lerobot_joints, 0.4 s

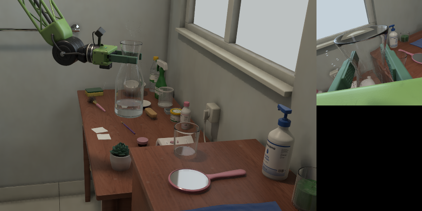R joints 10 35 110 0 -54 -2, 1024 -163 445, 99 -16 -1, -16 -99 3, 57. Torso joints 638. Base. Camera 1092 -1367 745, 1 93 -36, 100 2 6
{"j1.pos": 9.6, "j2.pos": 34.9, "j3.pos": 110.0, "j4.pos": -0.4, "j5.pos": -54.3, "j6.pos": -1.7, "grip.pos": 55, "t1.pos": 638.2, "forward.pos": 0.0, "left.pos": 0.0, "turn_left.pos": 0.0}

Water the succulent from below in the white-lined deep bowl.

{"j1.pos": 9.6, "j2.pos": 34.8, "j3.pos": 110.0, "j4.pos": -0.2, "j5.pos": -54.2, "j6.pos": -1.7, "grip.pos": 47, "t1.pos": 638.5, "forward.pos": -0.1, "left.pos": 0.1, "turn_left.pos": -6.9}
